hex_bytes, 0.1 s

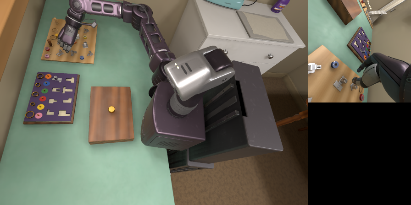R -273 627 563, -34 94 4, -11 0 -99, 9, tips 12 24 105, 13 55 105, 5 37 62, -8 34 55, -18 33 50. Base. Camera 1490, 20 87 45, 97 -23 0

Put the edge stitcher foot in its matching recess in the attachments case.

8227CB85880580080AE2E800800800800800800800800800800800800800800800800800800
